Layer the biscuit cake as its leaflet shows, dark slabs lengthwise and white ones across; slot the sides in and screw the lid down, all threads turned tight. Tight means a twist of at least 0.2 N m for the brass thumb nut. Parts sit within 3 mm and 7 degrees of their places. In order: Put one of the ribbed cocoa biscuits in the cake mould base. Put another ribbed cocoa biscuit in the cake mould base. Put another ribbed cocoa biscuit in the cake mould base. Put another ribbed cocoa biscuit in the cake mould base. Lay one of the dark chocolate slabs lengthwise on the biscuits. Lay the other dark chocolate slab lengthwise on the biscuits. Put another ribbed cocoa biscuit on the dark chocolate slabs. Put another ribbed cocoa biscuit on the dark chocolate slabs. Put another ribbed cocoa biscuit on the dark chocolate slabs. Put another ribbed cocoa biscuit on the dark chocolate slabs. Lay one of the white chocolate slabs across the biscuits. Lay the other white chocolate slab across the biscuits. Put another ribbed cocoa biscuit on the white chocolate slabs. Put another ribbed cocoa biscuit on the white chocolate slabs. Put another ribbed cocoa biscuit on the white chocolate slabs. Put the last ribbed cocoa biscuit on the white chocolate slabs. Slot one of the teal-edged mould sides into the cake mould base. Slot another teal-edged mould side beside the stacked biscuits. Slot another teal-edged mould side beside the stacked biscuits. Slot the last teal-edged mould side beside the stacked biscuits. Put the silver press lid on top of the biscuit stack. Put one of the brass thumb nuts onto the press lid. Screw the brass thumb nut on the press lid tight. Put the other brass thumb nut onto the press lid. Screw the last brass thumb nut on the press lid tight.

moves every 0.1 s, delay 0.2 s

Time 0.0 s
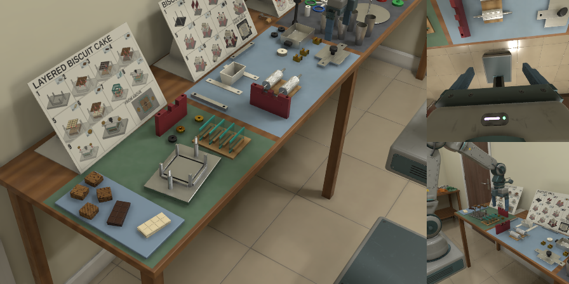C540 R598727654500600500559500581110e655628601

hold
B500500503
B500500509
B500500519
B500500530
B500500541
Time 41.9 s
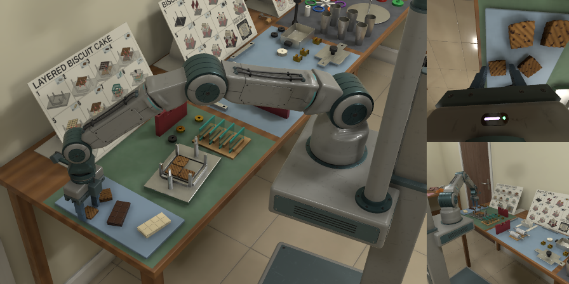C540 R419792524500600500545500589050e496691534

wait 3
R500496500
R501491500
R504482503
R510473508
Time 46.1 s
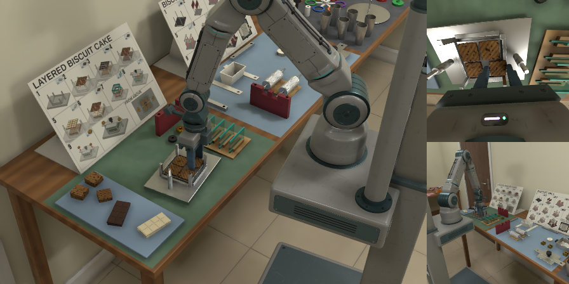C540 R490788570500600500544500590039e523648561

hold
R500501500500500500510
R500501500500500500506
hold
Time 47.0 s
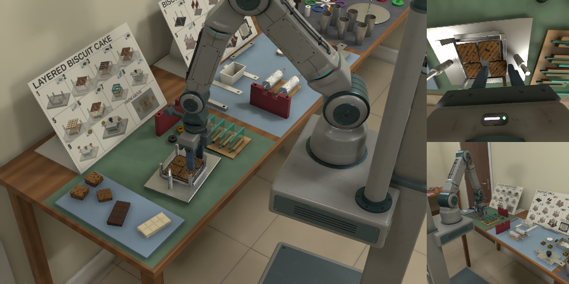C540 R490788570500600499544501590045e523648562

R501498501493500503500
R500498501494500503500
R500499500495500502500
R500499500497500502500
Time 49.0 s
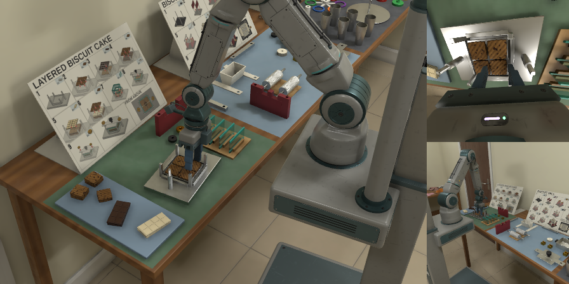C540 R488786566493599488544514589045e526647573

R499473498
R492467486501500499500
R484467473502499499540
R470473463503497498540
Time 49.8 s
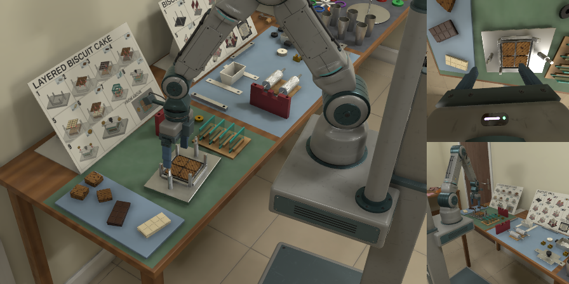C540 R474767551496600492539508592092e533640558

R450512463503492499500
R454520463503492500500
R459525464503493500500
R468527469502494500500
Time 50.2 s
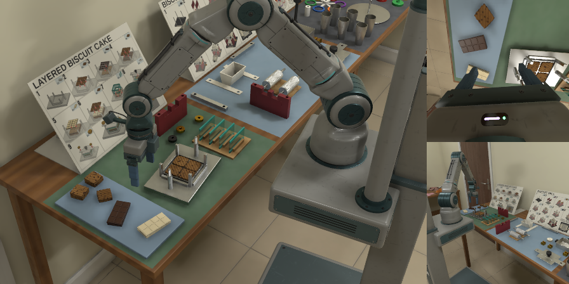C540 R453770536500600497529503596092e520650547

R476525475501495500500
R486521484
R492516492500499501500
R497510497
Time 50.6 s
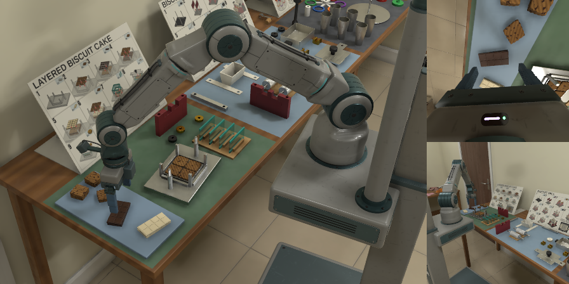C540 R440780524501600500521500598092e508665539

R500505500
R501502500
R500501501
R500501500
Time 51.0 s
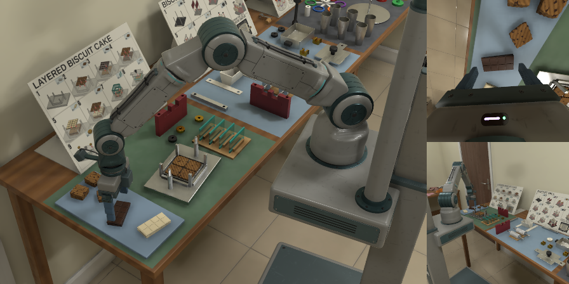C540 R439784523500600500521500598092e506669537

hold
hold
hold
R500505500
R500509500
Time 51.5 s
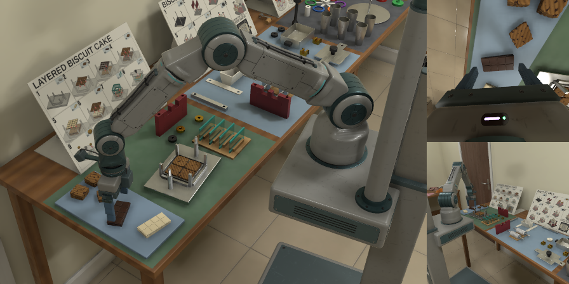C540 R439785523500600500521500598092e506669537

R500513500500499500500
R499513500
R500510501
R500506501
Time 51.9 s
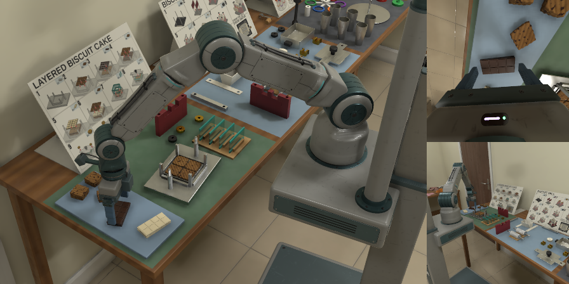C540 R439789522500600500520500598092e504671537

R500502500
hold
R500500500500500500484
hold
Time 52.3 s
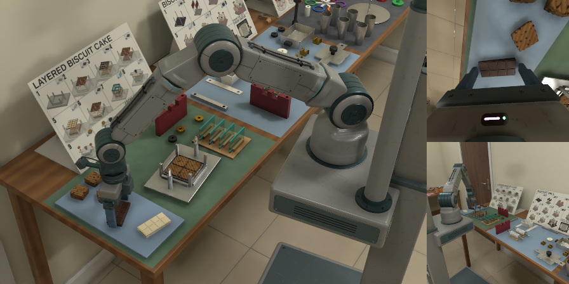C540 R439791523500600500520500598092e503673537

hold
hold
R500500500500500500495
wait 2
R500496500
R501491500
R503481503
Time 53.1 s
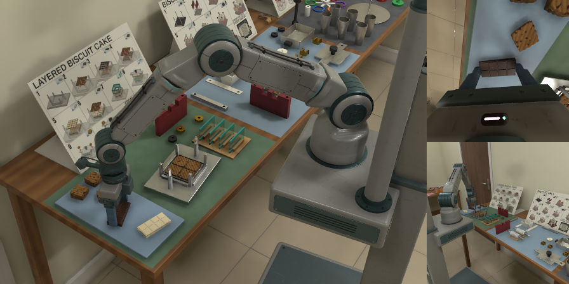C540 R439791523500600500520500598081e503673537

R508472508500501500500
R517466520500503500500
R525465532500505500500
R529467543500506500500
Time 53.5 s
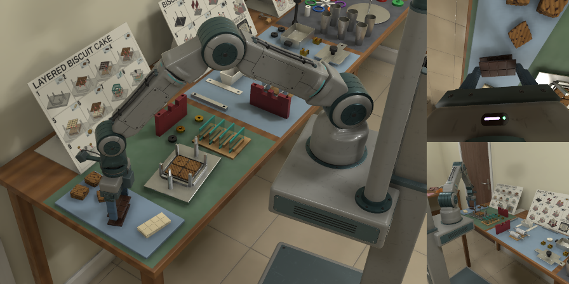C540 R441784524500600500520500598081e506668538

R530471549500507499500
R532478552500508499500
R534484553500509499500
R537494551500509499500
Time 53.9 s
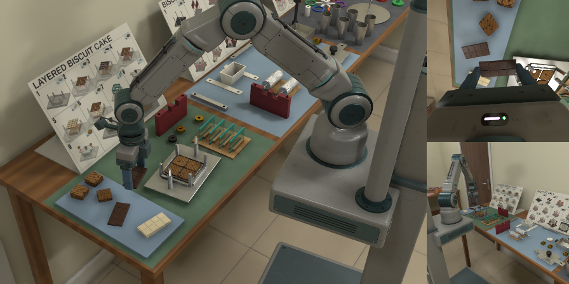C540 R452770540499600500528500596081e517653547

R538504546500509500500
R536514534500507500500
R531520523500504500500
R520520512500502499500
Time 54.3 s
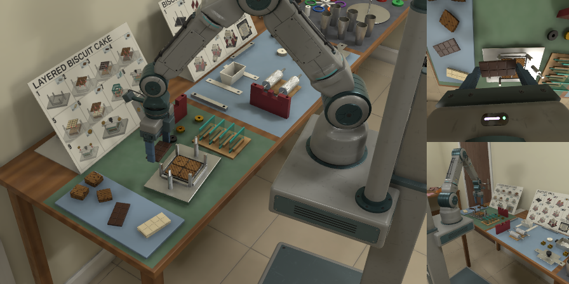C540 R467767560499600500540501592081e527644556

R511517505
R504510501
R501505500
R500503500
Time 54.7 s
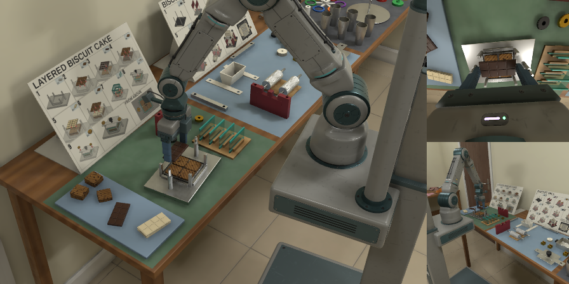C540 R476775567500600499544501590081e527644559

hold
hold
R500500500
hold
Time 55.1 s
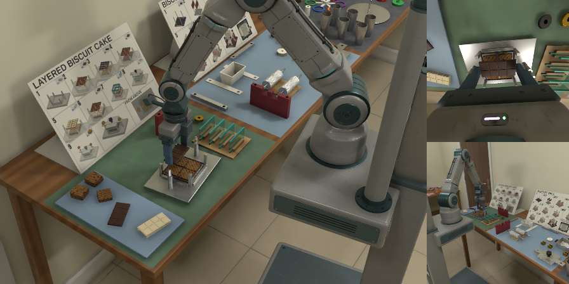C540 R477777567500600499544500590081e525645560

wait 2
R500507500
R500515500
R500521500
R501520500
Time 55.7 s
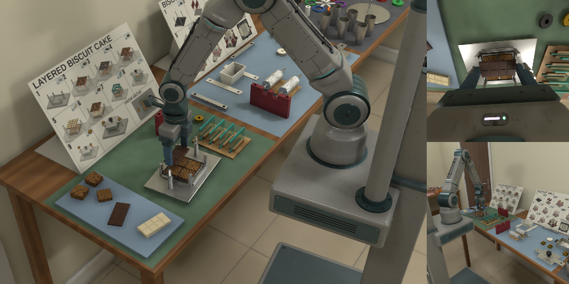C540 R477779566500600499544500590081e525646560

R501515500
R500509500
R500504500
hold
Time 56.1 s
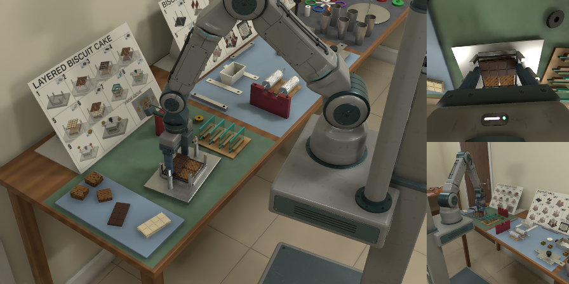C540 R477786566500600499544500590081e520650560

hold
hold
R500500500500500500510
R500500500500500500506
hold
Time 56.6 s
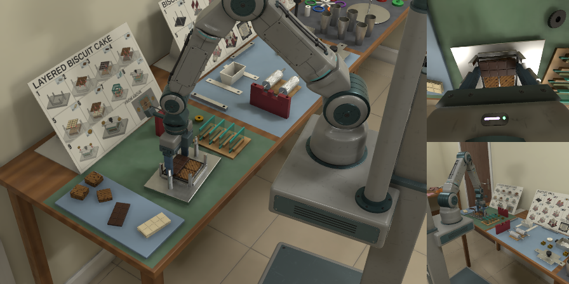C540 R477787566500600500544500590081e519651560

hold
hold
R500496501
R500491501
R500480500
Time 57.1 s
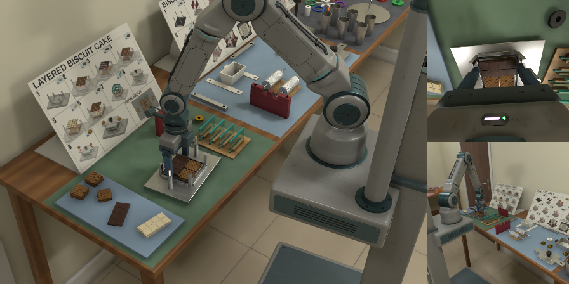C540 R477787566500600500544500590087e519651560

R498470497
R487465486500498500500
R474467473500496500505
R464475460500494500500
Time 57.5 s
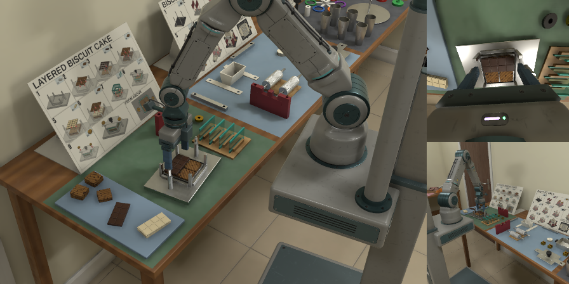C540 R477781566500600500544500590087e524647560

R459485453500493500500
R458497450500492500500
R458507449500492500500
R461517451500492500500
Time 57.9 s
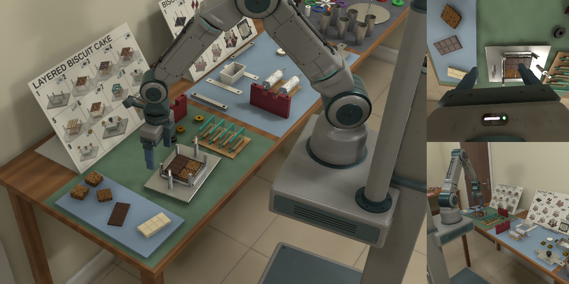C540 R463768552500600500537500593092e524646552

R465523454500492500500
R471528462500493501500
R478528470500495501500
R486524481500497501500
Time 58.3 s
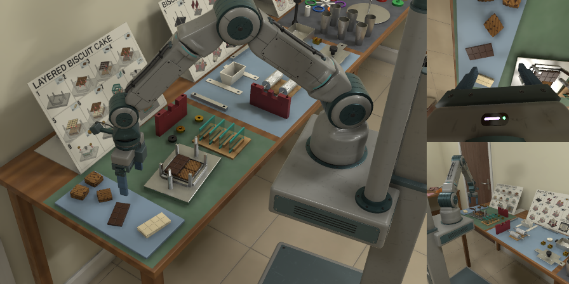C540 R446774532501600500526500597092e513659542

R493518491500498501500
R497511497
R499506499
R500503500
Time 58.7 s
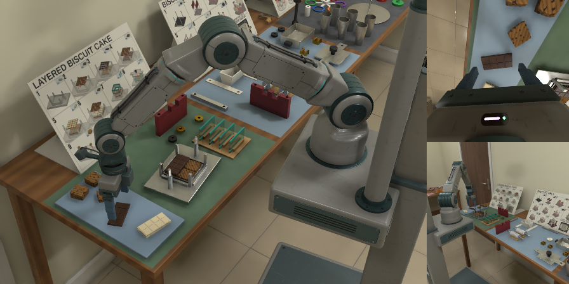C540 R440784523500600500521500598092e506669537

hold
hold
R500500501
hold
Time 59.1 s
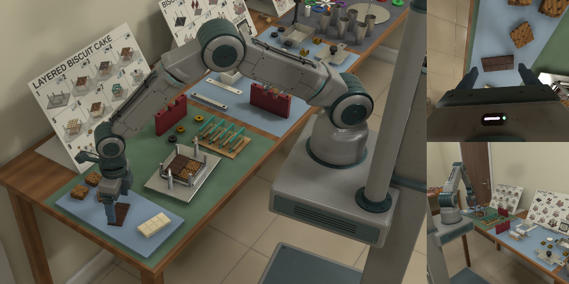C540 R439786522500600500520500598092e505670537

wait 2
R500505500500499500500
R500509500500498500500
R500513500500497500500
R500512500
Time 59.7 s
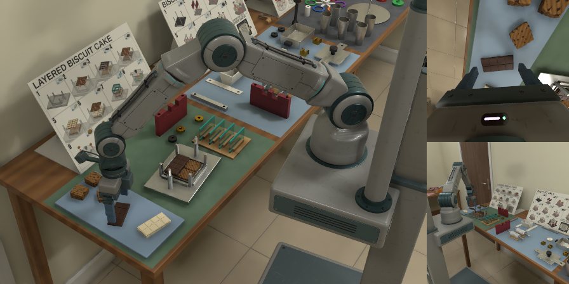C540 R439787523499600500520500598092e505671537

R500510500
R500506500
R500503500
hold
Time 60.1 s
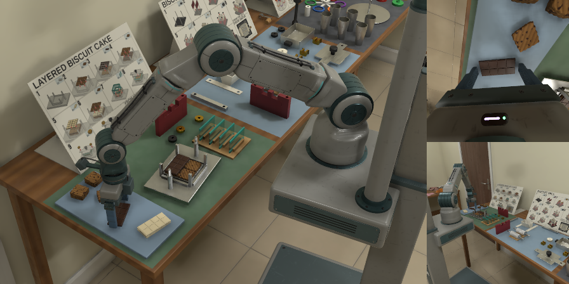C540 R439792523500600500517500598092e503674537

hold
R500499500500499500484
hold
hold
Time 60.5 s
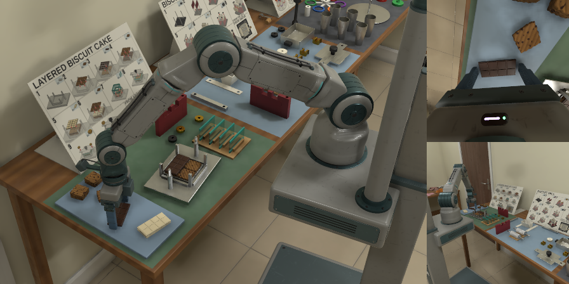C540 R439792523499600500517500598092e503674537

R500500500
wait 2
R500497500
R501492500
R503483503500501500500
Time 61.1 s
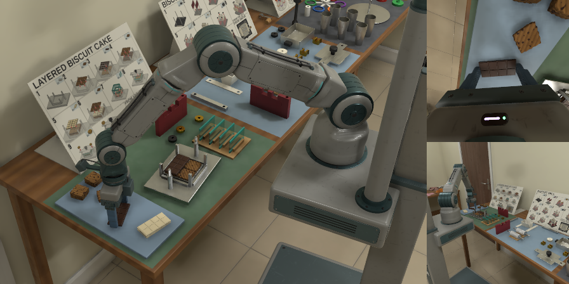C540 R439792523499600500517500599081e503674537

R507475508500502500500
R515469517500503499500
R523466526499504499500
R530466533500506500500
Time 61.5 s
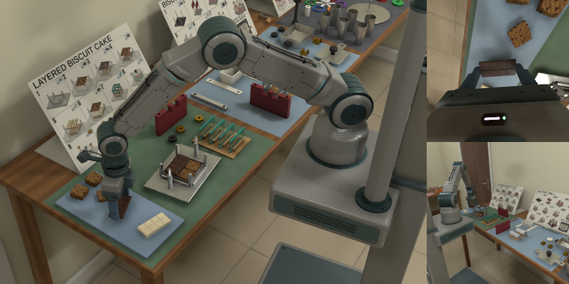C540 R441785525499600500518500598081e506669538

R535468537500507500500
R538472538500507499500
R540477540500507499500
R543484540500508499500
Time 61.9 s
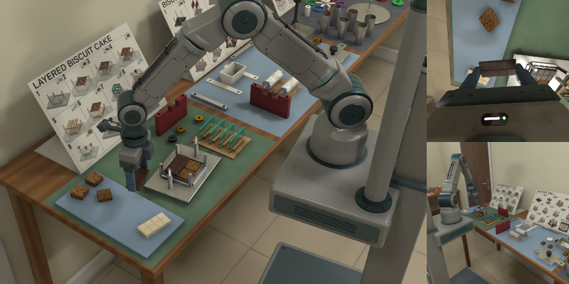C540 R454771538499600500527500596081e517654545

R545491539500508499500
R546501535500508500500
R544510530500507500500
R536518521501506499500
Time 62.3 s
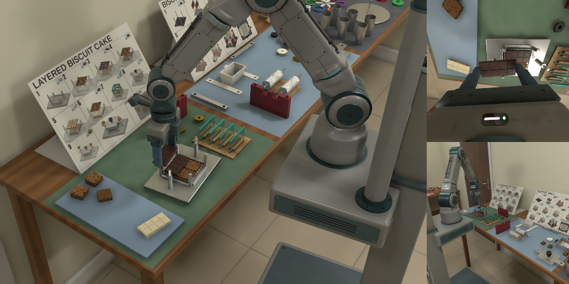C540 R472765554500600499537501593081e530642552

R525523513501504499500
R513521506
R506516502500501500500
R502509500
